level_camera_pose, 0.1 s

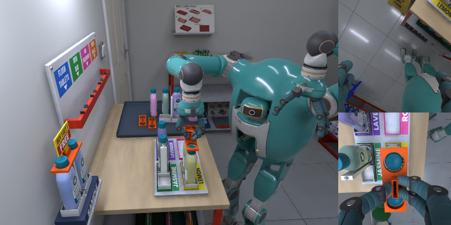R 78 467 690, 3 100 0, 100 -3 8, 3, tips 0 -10 144, 12 11 146, -12 10 146. L 403 360 615, 0 100 0, -58 0 81, 126, tips 0 75 145, 12 -74 147, -12 -74 147. Base. Camera 676, 0 47 88, 100 0 0
R520617422503600500600497508003t500500500i500500500m500500500 L601590404500600500442500581126t500500500i500500500m500500500 B500500500

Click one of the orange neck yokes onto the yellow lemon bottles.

R520620422503600500600497508000t500519490i500484493m500483492
